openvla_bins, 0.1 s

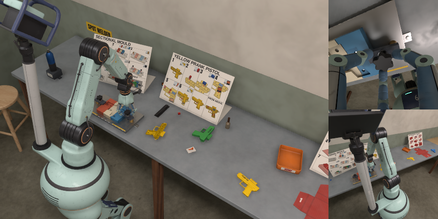R -214 15 1981, 0 73 69, 6 68 -73, 40, tips 0 -29 146, 23 13 147, -25 14 146. Base. Camera 1444, 0 -73 -68

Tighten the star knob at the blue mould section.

128 127 128 127 99 100 76 128 128 128 128 128 128 127 129 128 128 128 128
